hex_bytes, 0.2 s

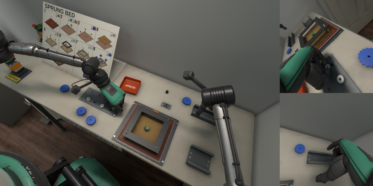R 278 497 275, 0 100 0, 78 0 62, 58, tips 15 -3 124, 15 97 125, 6 44 74, -10 40 66, -22 39 60. L -90 604 319, 0 100 1, -80 -1 60, 3, tips 18 -33 107, 18 -58 108, 6 -43 69, -10 -40 61, -21 -39 55. Base. Camera 603, 3 83 56, 100 -4 0

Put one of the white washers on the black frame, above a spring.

80080080080080080064A80080080080080080080080080080080080080080080080B80278B800800800FFF8008008008008008008017FF7E88018017EB7F97F37EC800800800
